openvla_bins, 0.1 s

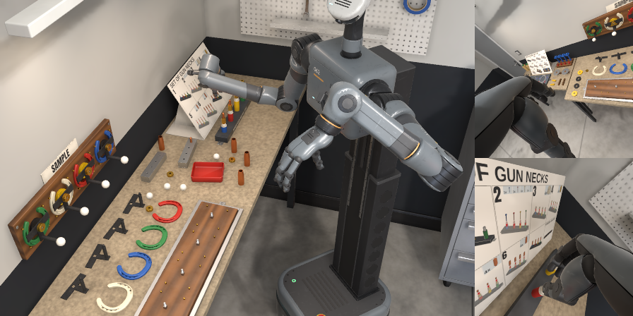R -92 -295 2382, 11 78 62, 16 -63 76, 19, tips 17 29 123, 25 64 124, 6 64 125, -13 41 66. L 159 37 1366, 3 78 63, 90 -30 33, 96, tips 17 13 122, 29 -106 123, 6 -107 125, -18 -107 121. Base. Camera 2318, -3 -78 -63

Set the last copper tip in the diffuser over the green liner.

116 137 117 127 119 117 50 128 128 128 128 128 128 128 128 128 128 128 128 128 128 128 128 128 128 255 128 128 128 128 128 128 128 128 128 128 128 128 128 128 128
